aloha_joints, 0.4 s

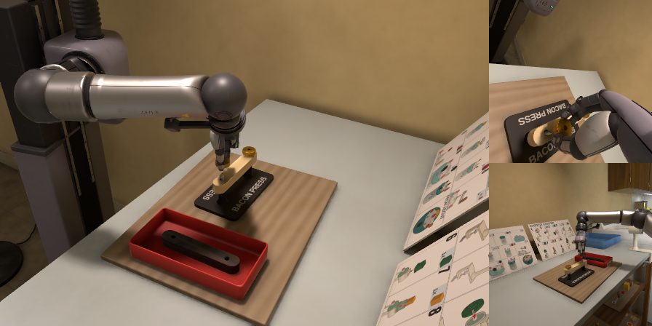R joints 129 57 54 75 -33 -93 -89, 474 -256 122, 0 0 -100, -22 98 0, 21, tips 13 22 104, 20 56 105, 5 57 105, -8 36 47. Torso joints 666. Base. Camera 682 -906 559, -21 81 -54, 97 26 3
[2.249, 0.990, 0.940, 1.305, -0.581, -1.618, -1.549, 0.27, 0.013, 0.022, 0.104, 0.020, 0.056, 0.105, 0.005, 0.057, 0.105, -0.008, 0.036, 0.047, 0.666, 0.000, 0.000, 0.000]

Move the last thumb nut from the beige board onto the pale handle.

[2.238, 0.998, 0.936, 1.318, -0.587, -1.606, -1.556, 0.08, 0.015, 0.040, 0.098, 0.019, 0.047, 0.102, 0.005, 0.047, 0.102, -0.008, 0.036, 0.047, 0.666, 0.000, 0.000, 0.000]
